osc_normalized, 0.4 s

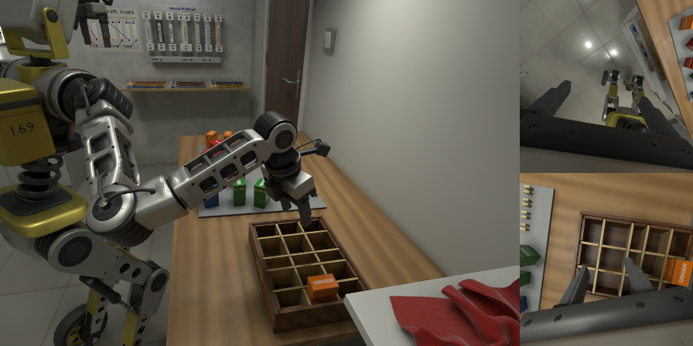R 188 -643 138, 31 -14 -94, -39 -92 1, 57. L 325 240 411, 0 0 -100, 0 -100 0, 110. Base. Camera -294 -850 507, 75 47 -47, 55 -83 4

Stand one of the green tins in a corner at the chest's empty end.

[0.455, 0.548, 0.003, -0.008, -0.001, 0.472, -0.04, 0.000, 0.000, 0.000, 0.000, 0.000, 0.000, -1.00, 0.000, 0.000, 0.000]
